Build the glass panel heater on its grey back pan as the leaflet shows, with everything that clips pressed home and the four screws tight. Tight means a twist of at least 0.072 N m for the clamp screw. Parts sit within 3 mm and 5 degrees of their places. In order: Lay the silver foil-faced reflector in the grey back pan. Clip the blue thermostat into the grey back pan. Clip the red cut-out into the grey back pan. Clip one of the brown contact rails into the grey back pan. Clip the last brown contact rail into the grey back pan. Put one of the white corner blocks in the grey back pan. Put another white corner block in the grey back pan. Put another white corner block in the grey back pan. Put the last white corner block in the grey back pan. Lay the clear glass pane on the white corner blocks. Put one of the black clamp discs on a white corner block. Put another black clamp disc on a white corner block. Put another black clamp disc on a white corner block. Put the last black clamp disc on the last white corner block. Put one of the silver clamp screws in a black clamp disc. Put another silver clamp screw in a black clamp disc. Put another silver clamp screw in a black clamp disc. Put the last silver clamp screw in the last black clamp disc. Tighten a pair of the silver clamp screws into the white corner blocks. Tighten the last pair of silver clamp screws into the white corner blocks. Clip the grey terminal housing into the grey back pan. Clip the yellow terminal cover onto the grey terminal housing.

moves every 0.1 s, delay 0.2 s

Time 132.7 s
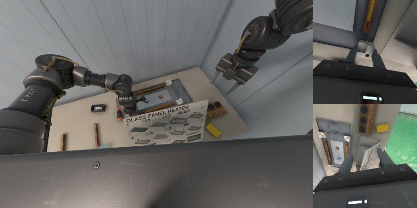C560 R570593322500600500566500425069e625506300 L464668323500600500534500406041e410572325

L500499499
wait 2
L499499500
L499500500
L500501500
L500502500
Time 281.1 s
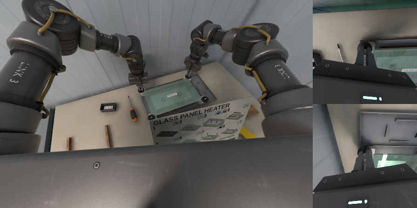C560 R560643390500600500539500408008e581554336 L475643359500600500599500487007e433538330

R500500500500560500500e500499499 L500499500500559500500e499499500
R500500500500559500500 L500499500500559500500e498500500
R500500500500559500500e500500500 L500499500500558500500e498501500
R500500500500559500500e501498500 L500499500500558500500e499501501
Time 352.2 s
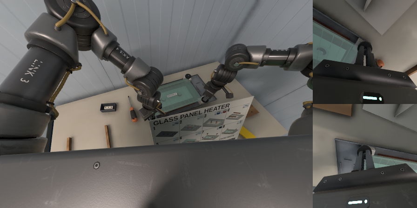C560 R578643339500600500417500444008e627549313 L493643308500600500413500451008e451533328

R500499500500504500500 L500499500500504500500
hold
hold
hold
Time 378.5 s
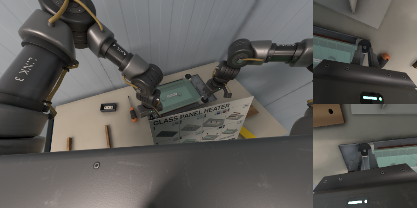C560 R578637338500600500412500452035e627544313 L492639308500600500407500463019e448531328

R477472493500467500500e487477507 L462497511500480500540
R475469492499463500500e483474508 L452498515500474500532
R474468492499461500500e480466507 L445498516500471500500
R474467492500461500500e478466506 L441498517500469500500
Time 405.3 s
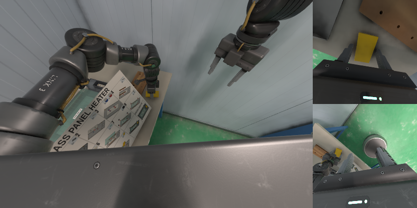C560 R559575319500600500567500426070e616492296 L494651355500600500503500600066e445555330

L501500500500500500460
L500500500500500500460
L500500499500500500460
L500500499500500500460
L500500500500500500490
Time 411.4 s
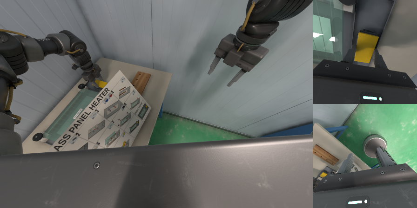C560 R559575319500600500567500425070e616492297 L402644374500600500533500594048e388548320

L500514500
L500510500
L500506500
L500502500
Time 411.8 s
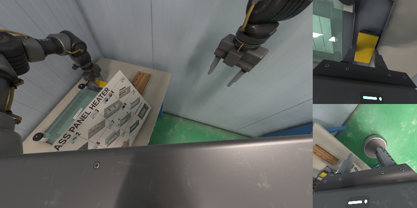C560 R559576319500600500567500426070e616492297 L402644374500600500533500594048e388548321

L500498500
L500497500
hold
hold
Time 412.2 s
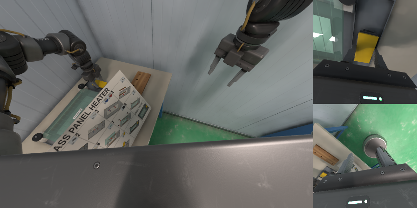C560 R559575319500600500567500426070e616492296 L402644373500600500533500594048e388548319

L500497500500500500511
hold
hold
hold
hold
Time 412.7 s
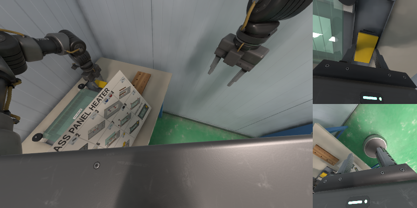C560 R559575319500600500567500425070e616492296 L402644374500600500533500594059e388547319

L500497499
L500492499
L501481499
L503473499500500500510
L507463498
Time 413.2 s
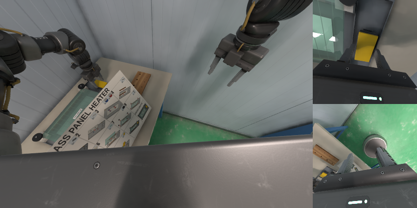C560 R559575319500600500567500426070e616492296 L402642373500600500533500594059e388545319

L511458496
L513456496
L512460496
L510466497
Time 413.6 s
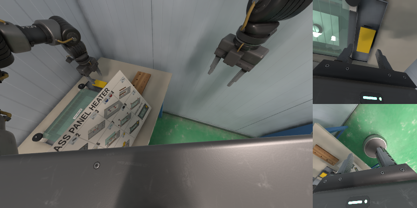C560 R559575319500600500567500426070e616492296 L405627372500600500533499594069e386536317

L508474498
L505483498
L503489499e503489499
L502495499e503493500
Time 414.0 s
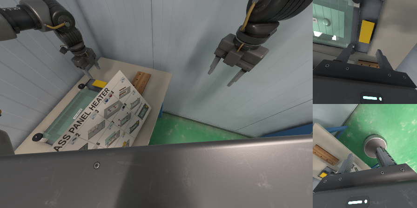C560 R559575319500600500567500426070e616492296 L408615371500600500533500595069e387530316

hold
hold
hold
hold
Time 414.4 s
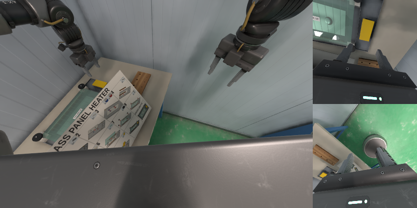C560 R559575319500600500567500426070e616492296 L409613371500600500533500594069e388528316

hold
hold
hold
hold
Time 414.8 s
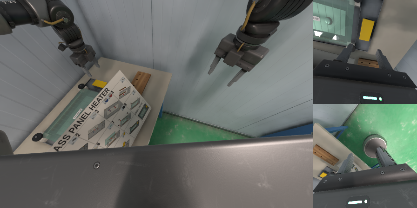C560 R559575319500600500567500426070e616492296 L409613371500600500533500594069e388528316

hold
hold
hold
hold
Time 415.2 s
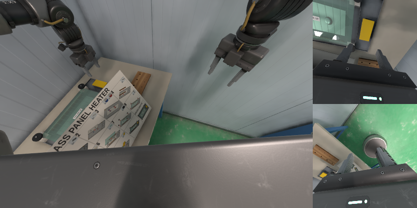C560 R559575319500600500567500426070e616492296 L409613371500600500533500594069e388528316

done
